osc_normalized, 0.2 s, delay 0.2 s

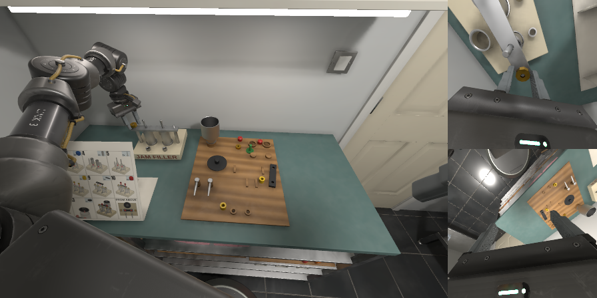R 266 -183 488, 11 16 -98, 20 96 18, 110. L 555 639 159, 0 0 -100, -95 31 0, 35. Base. Head 21 46. Camera 125 29 645, 64 25 -72, 36 -93 0

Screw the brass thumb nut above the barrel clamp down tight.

[0.000, 0.000, 0.000, 0.000, 0.000, 0.000, -1.00, 0.000, 0.000, 0.000, 0.000, 0.000, 0.000, 0.69, 0.000, 0.000, 0.000, 0.000, 0.000]
